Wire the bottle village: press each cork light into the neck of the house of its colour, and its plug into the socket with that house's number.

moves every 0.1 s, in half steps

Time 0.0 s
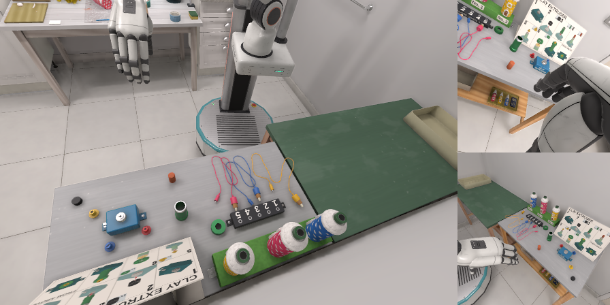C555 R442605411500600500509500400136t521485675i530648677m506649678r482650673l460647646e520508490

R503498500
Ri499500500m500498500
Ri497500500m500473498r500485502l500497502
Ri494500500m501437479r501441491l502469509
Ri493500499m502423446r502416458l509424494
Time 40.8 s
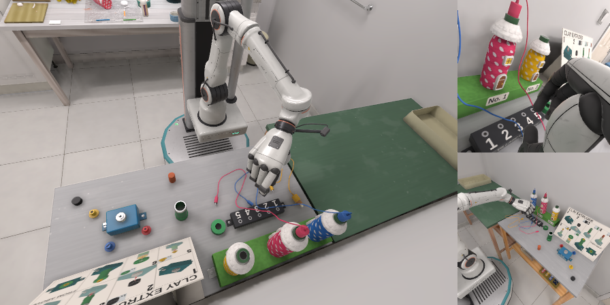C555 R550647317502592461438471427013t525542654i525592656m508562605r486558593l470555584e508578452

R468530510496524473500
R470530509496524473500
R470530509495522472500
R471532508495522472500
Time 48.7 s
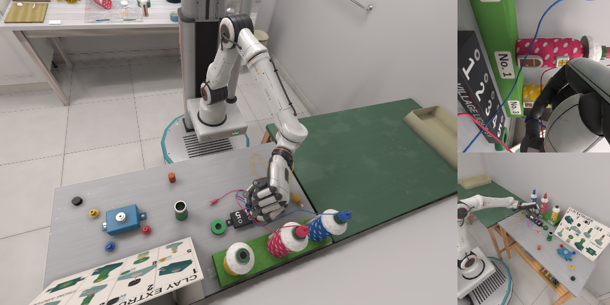C555 R533651299425554462529475408000t525552655i526577657m509564589r485561580l469559572e517582437

R527530483501492509500
R519520489t500507497i501493497
R508508497t500505498i501495498
R500498500m500500501r500500501
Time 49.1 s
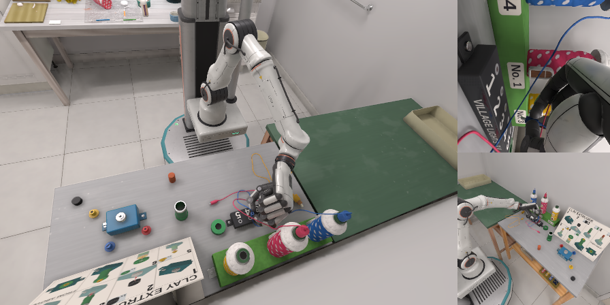C555 R537655297425553460532476408000t525552655i526577657m509564589r485561580l469559572e521584432

Ri501496498m500500502l501500501
Rm500499503r500499502l501499502
hold
hold
hold
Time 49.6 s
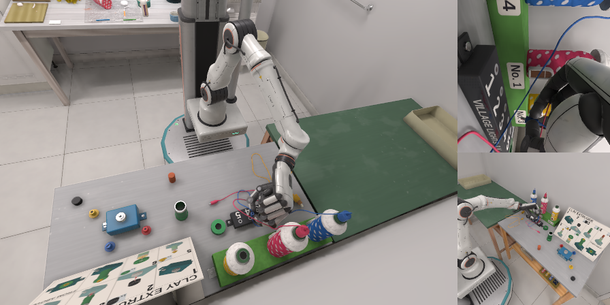C555 R537655297425553460532476408000t525552655i526577657m509563592r486560582l469558574e520583433

R500502503512492506500
R501506502522486514500
R500508500526484516500
R500510500525484514500i501495497m500501500
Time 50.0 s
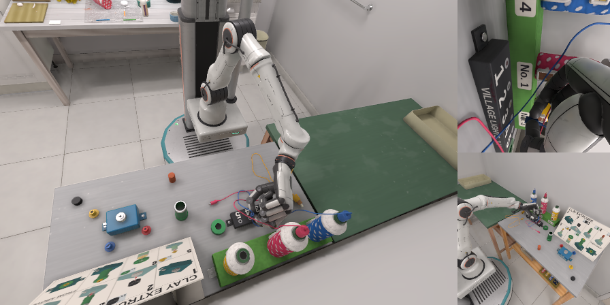C555 R537656297424552461539488409000t525552655i526577657m509563592r486560582l469558574e520583433

R500512503516488509500t501507497i501494497m500501499r500501498l500501499
R500514503508494504500i501493496m500501498
R497512502t500508497l500501498
R498508501t500506497i501495497m500500498r500501499
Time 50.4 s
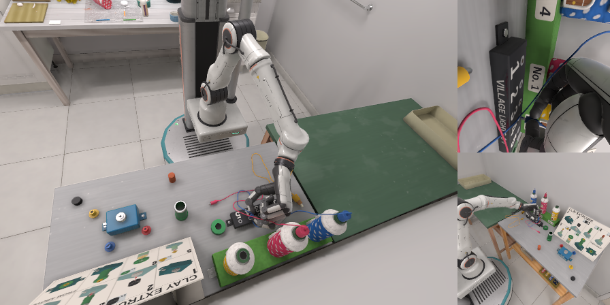C555 R537660297423551461546501411000t525552655i526577657m509564590r486561580l469559573e520583432

R498506501t500504498i501496498m501500500l501500500
R498506501m500500501r500500501l501499501
Rm500499502r500499502l501499502
Rt501505498i501495497r500499501
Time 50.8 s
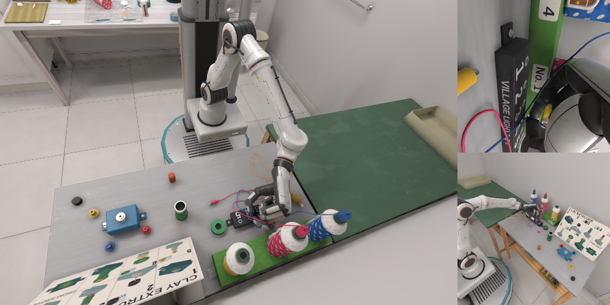C555 R537661297423551461546501411000t524552655i526577657m509563591r486561581l469558573e520584432

Rl501500500
Rm500501500
R498498501499500498500t501506498i501494497m500500501l501500500
R497498502488500494500t501510496i501490495r500500501l501500501
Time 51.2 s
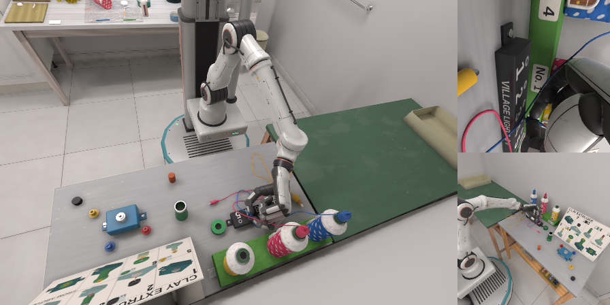C555 R537661297423551461546500411000t524552655i526577657m509563591r486560581l469558574e520584432

R498500504480500489500t502512495i502488494r499500500
R500502503485500493500t502511495i502489494m500501499r500501499l500501499
R500504500t502513494i502487493m500501498r500501498
R500506500t503515492i503485491m500501498r500501498
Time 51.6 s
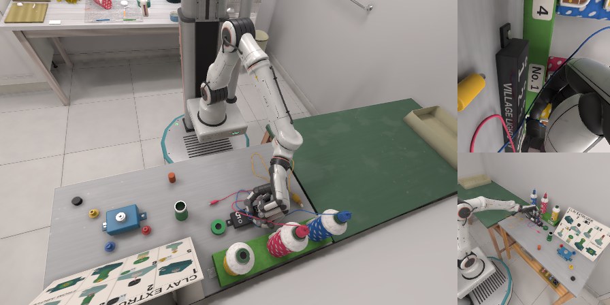C555 R537661297426551456545490412000t523552655i526577658m509563591r486561581l469559574e519583433

R500508500t503517492i503484490
R499510498t503519490i504482488m500500499l500500499
R499510498t504521489i503480487
R498512501r500500499
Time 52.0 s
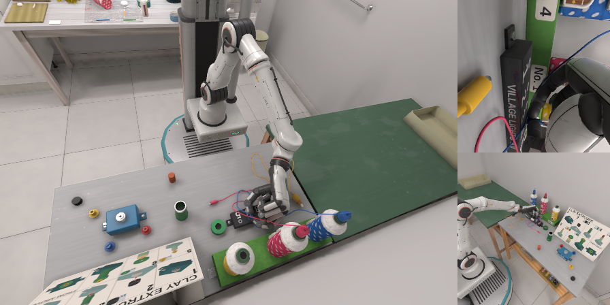C555 R537662297426551456545490412000t522552655i529577658m509564589r486561580l469559572e519583433

R497510500
R497510500
R497512500
R497514500
R497518500
hold
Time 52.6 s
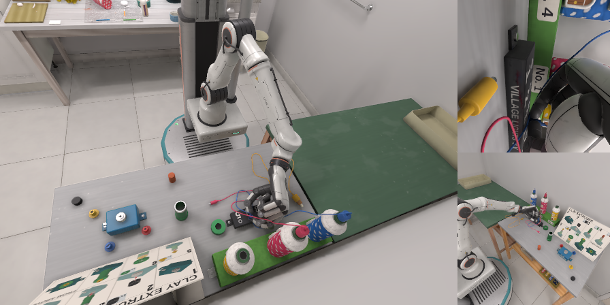C555 R537663297426551455546489412000t521552655i526577658m509564589r486561579l468559572e519583433

hold
R496512498
R496504498
R496498498
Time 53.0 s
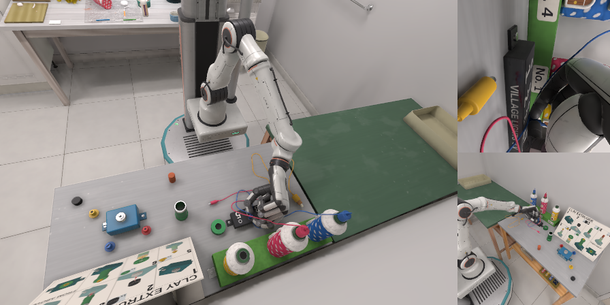C555 R537663297426551456546490412000t521552655i526577658m509564589r486561579l468559572e519583433

R497492500500500500500
hold
hold
Ri504481487
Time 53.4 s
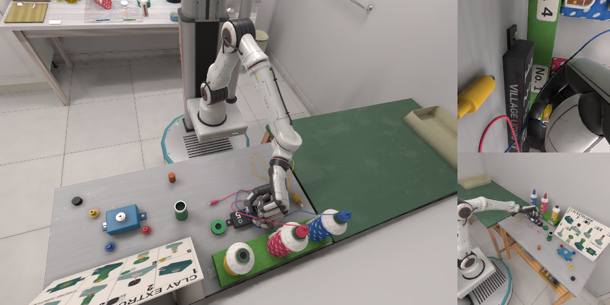C555 R537663297426551456546490412000t522552655i526577658m509564589r486561579l468559572e519583433

Rt504512494i503490492m500500503r500499502l501499502
R499496498t502497500i499507497m500500506r500499506l502497508
R498498501t501485501i497520499m500496512r500495510l501498508
R498500501t500483502i497519500m499499512r500497511l501498509
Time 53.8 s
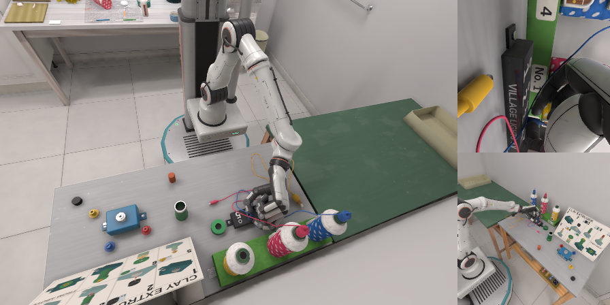C555 R537663297426551456546489412003t524549655i526584655m509562596r486559586l469556579e519583433

R500500503t500484502i498514501m499500509
R510488508t500492501m500501505r500500503
R521474517m500500502r500500502l500500502
R536462524499504491500t500500498
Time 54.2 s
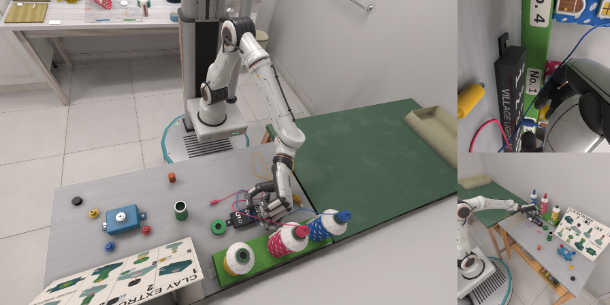C555 R540660299426551456546489412025t523533657i524598656m509562605r486557593l470555584e519583434

R545456529499510481500t500502498
R542460529500514473500l501500500
R537468528501516467500
R532478524501518467500t500501500
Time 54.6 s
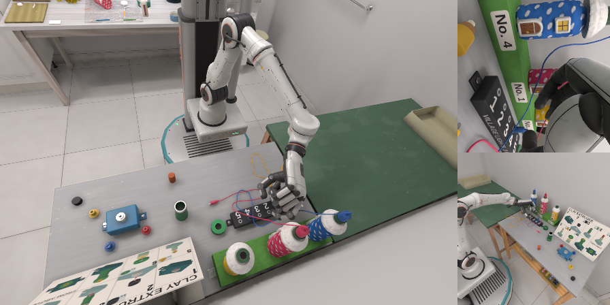C555 R550653306435566463533481407023t524535655i524598656m509562605r486557594l470555585e519582438

R530480523501518467500
R528486522500518466500
R527486520500518466500
R525490519500518468500
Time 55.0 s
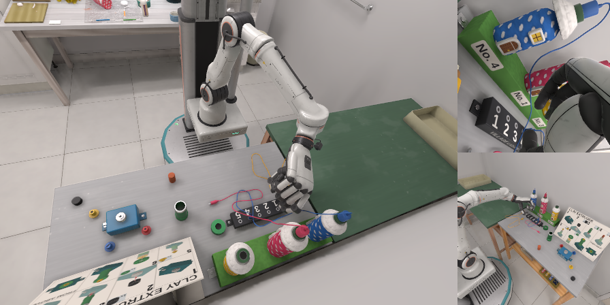C555 R557651311449581471514475404023t524536655i524598656m509562605r486557594l470555585e519581440

R524492520501518467500
R521496519500518466500
R520496518500518466500
R521498519500518466500
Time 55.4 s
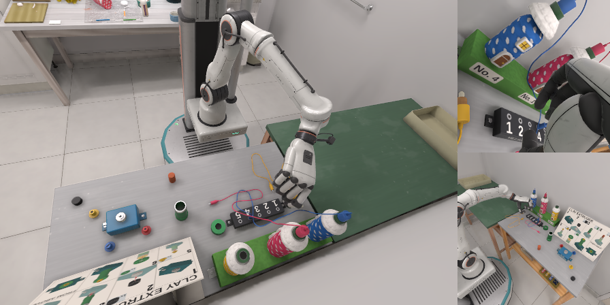C555 R563651315468592477494474404023t524536655i524598656m509562605r486557594l470555585e518581442

R520500518500516466500
R520504518500516468500
R519506516500518468500
R519506516500518466500
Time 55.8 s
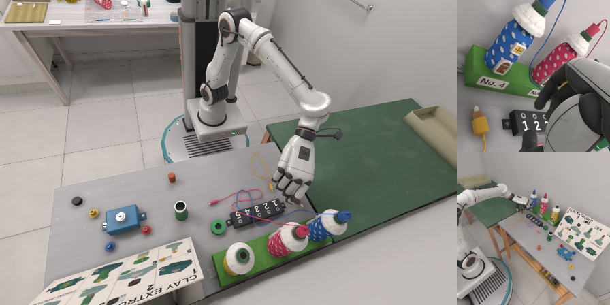C555 R569653319489597480475478406023t524536655i524598656m509562605r486557594l470555585e516580444

R516508516500518466500
R516510516500516466500
R518514515501516467500
R518516515500518466500
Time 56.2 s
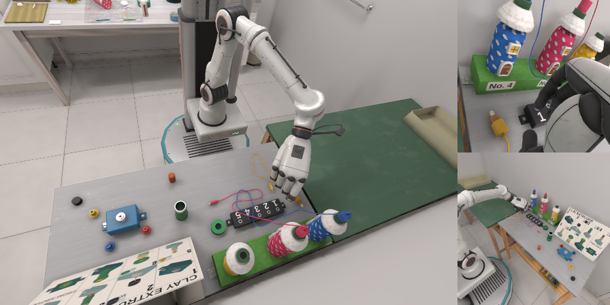C555 R575655322512597480459487410023t524536655i524598656m509562605r486557594l470555585e514579446

R516520513500518466500
R514524512500516466500
R514530510500516468500
R512536506501510480500
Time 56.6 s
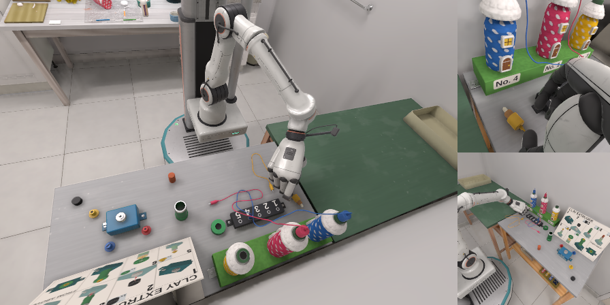C555 R579660324531592477447497415023t524536655i524598656m509562605r486557594l470555585e512579448

R510538503500506490500
R504522502
R501506502
hold
R498498501
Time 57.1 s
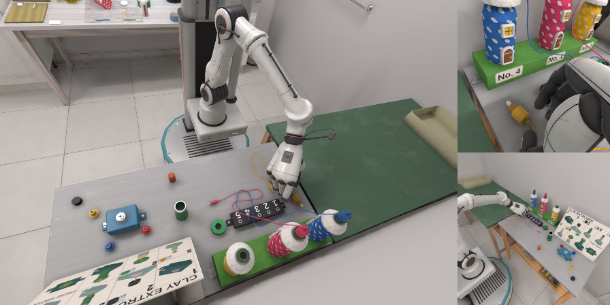C555 R581666324534591477444500417023t524536655i524598656m509562605r486557594l470555585e513579447

R499498498
R506502488
R514508478500502497500
R514518478
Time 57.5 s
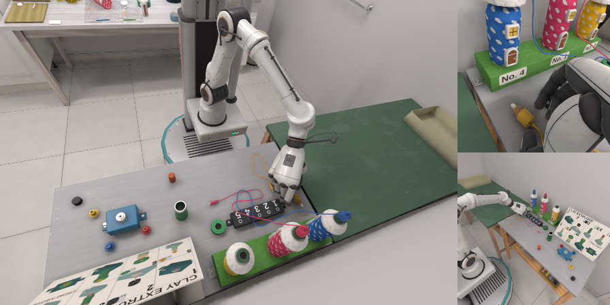C555 R583667321535591477444501417023t524536655i524598656m509562605r486557594l470555585e515580445

R510520483499502498500
R506518491
R503514498
R498508501
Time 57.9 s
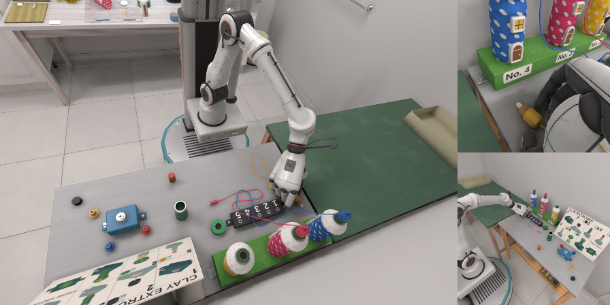C555 R585671319535591476443500418023t524536655i524598656m509562605r486557594l470555585e517581441

hold
hold
Rt501503500i500498500
R497500502t500505500i500495500
hold
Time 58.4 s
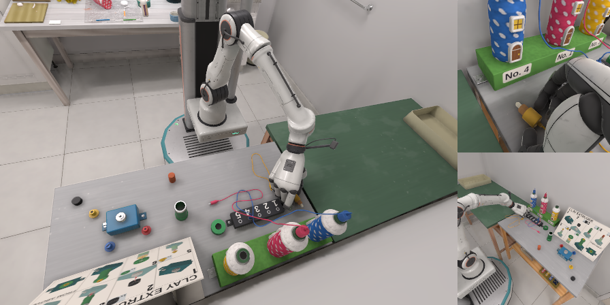C555 R584671319535591476443500418019t524538655i524596656m509562605r486557594l470555585e517580442

Rt500503500i500496501
Ri500496500
Rt500502500i500495500
R500500503t500502500i500495500
Rt500503500i500495500
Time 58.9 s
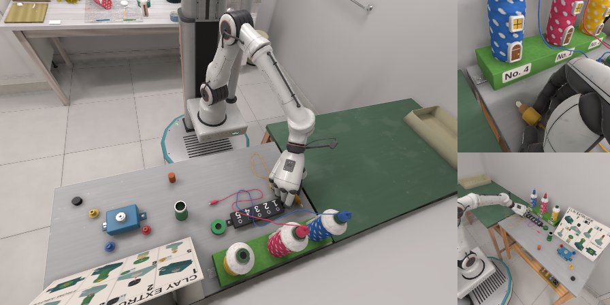C555 R584671320535591476443500418012t524542654i525590656m509562605r486557594l470555585e517580442

R498500501t500503500i500495500
Rt500499500i500499500
Rt500502499i500497499m500500499r500501499l500500499
Rt500506497i501494497m500500496r500500496l500500496
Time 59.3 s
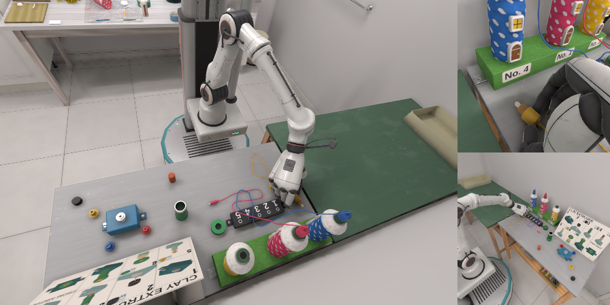C555 R584671320535591476443500418010t524543654i525588656m509562605r486557594l470555585e517580442

Rt501509497i502492496m500500495l501500496
Rt501506498i501494497m500500495r500500496l501501496
Rt501504499i501496499m500500495r500500496l501501496
Rt500503500m500500496r500500496
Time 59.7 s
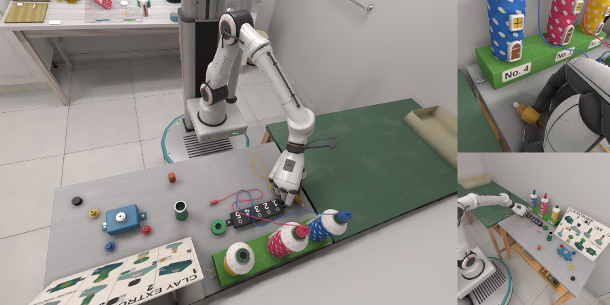C555 R584671320535591476443500418007t525545654i525586656m509562598r486557588l470556579e517580442

R498496501m500500496r500501496l500501497
R491484509i500496499m500500496r500501496l500501497
R484466516500500503500m500500496r499501496l500501497
R472442522499494508500m500501496r499501496l500501497
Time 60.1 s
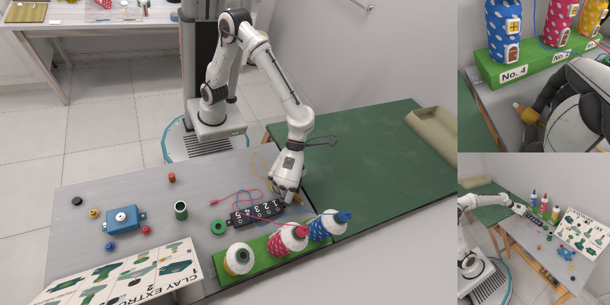C555 R582668321534591476443500418008t524544654i525586656m509562593r486558583l470558575e515580444

R463428524500486517500t501504498
R455424519500480524500m500502498r500502498l500501498
R455430512500478527500t501505498i501495498m500502498
R453434503500476527500t501506498i501494497r500502499l500501499
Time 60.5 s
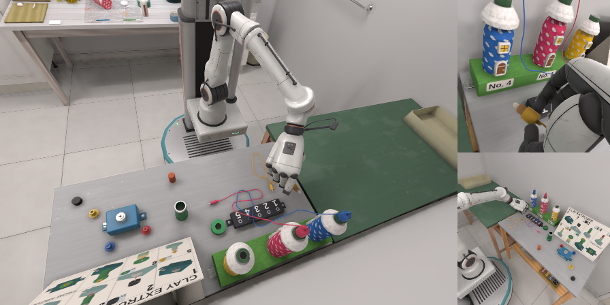C555 R573653325522595479455491411009t524545654i525586657m509564590r486559580l469559573e509578452

R453438499501476529500t501507498i501493497r499502499
R452444494499478530500t501508497i501492496
R455448492498478528500
R456450489498478528500t501508497
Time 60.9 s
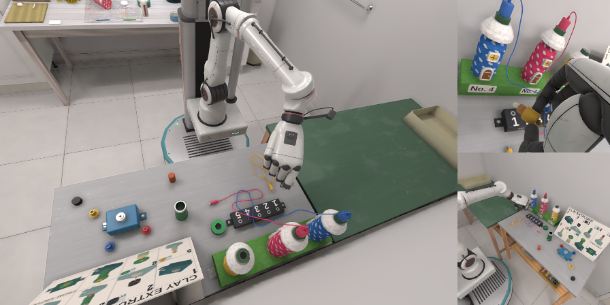C555 R563642325507598481472483406009t524545654i525586656m509564589r485561580l469560572e506578456

R456452487498476528500t501509497i502490496
R456454482498476528500
R457456481498478528500
R458458478498478528500
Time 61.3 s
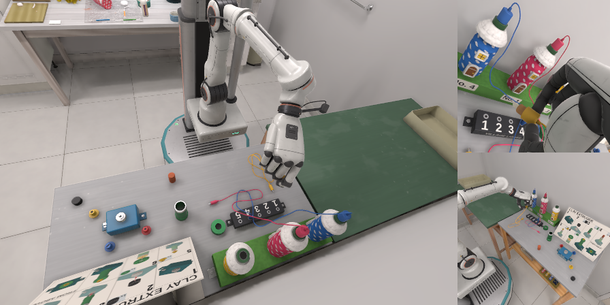C555 R552631321487597479496478403008t524545654i526585656m509564589r485561580l469560572e505578457

R461462479498478528500
R460462477499478530500
R460462474498478528500
R459466473498478528500
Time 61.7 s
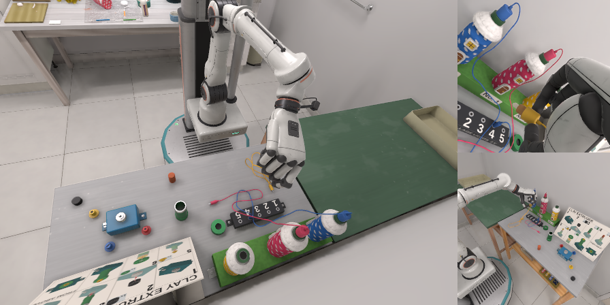C555 R542623315470592475517479404008t524545654i526585656m509564589r485561580l469560572e506578455

R460468472498478528500
R462468470498478528500
R464468469498476528500
R465470468498478528500
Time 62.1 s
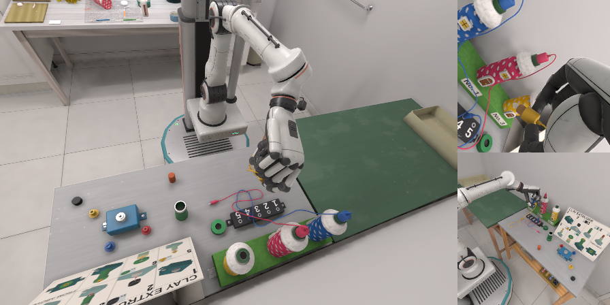C555 R533615308456584467538485409008t524545654i526585656m509564589r485561580l469560572e506578452

R466474465498478528500
R466476463498478528500
R466476463497476527500
R468478461497476527500
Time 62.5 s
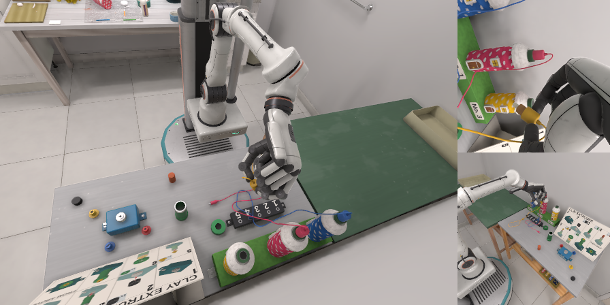C555 R526610299446573458556494417008t524545654i526585656m509564589r485561580l469560572e507578448

R469480459498478528500
R473480455498478528500
R477484453498476528500
R478488452498476528500
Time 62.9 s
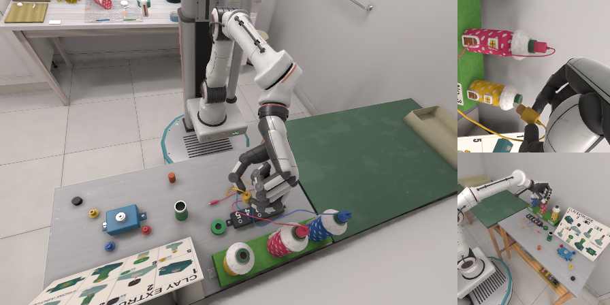C555 R520605289439560448569507428008t524545654i526585656m509564589r485561580l469560572e508579442

R480492448498478528500
R486496442497478527500
R492498437497478527500
R502506430498482521500
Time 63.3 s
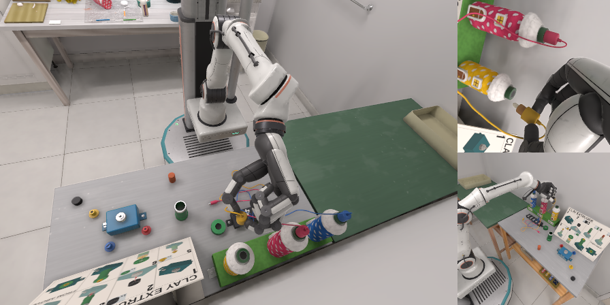C555 R517604275438546437577522440008t524545654i526585656m509564589r485561580l469560572e509582432

R511514429499486516500
R515516441499492508500
R515512458
R511504480
